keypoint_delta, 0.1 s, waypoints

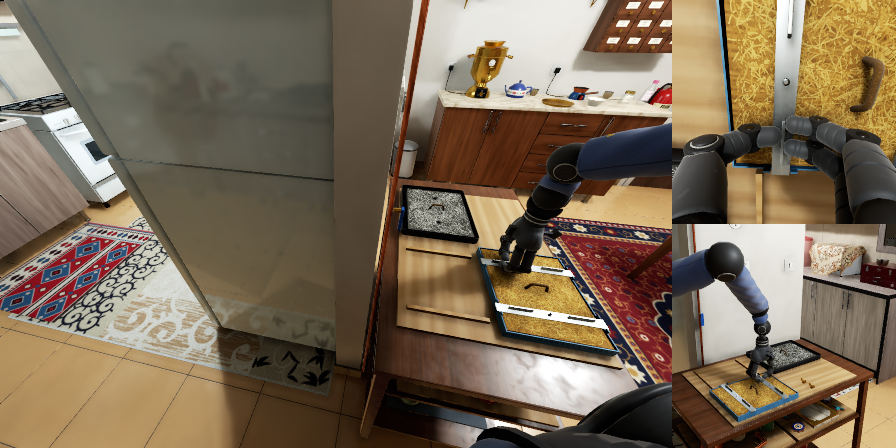R 543 611 526, -1 100 0, -21 0 -98, 2, tips 0 -14 158, 15 10 160, -15 11 160. Base. Camera 655, 0 64 77, 100 1 0

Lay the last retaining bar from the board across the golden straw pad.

R500500500503500514498500487t500491500i500509500m500509500 B500500500
